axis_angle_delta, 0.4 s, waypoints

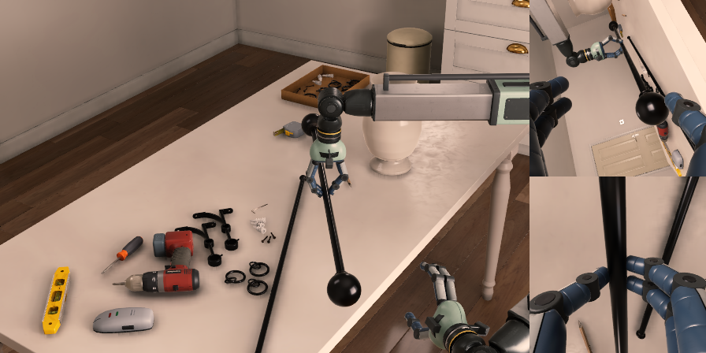R 721 -322 89, 5 -2 -100, 99 -14 5, 12, tips 0 -15 145, 12 14 146, -12 14 147. L 656 213 152, 11 -99 -9, 35 13 -93, 95, tips 0 57 145, 12 -56 147, -12 -55 147. Camera 1117 1374 1127, -12 -86 -50, -99 16 -4

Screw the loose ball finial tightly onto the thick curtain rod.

right position: 0.3 -1.4 -1.4; rotation: -0.19 -0.17 -0.97 7.9; gripper: 0.0; thumb: 0.0 2.8 -1.7; index: 0.0 -2.2 -1.1; middle: 0.0 -2.3 -1.0
left position: 0.0 0.0 0.0; gripper: 9.6; thumb: 0.0 0.0 0.0; index: 0.0 0.0 0.0; middle: 0.0 -0.1 0.0
